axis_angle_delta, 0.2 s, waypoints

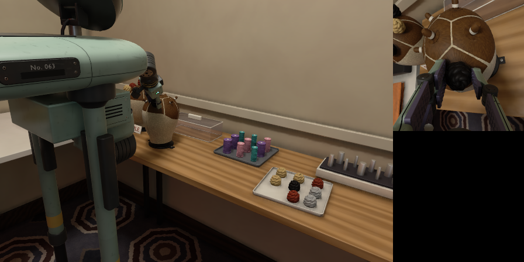R 607 203 229, 59 41 -70, -4 -84 -54, 37. Base. Camera -214 -633 518, 75 56 -34, 61 -79 3

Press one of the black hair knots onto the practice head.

position: -0.1 -0.2 0.3; rotation: -0.71 0.37 0.60 0.5; gripper: 5.0
base: 0.0 0.0 0.0
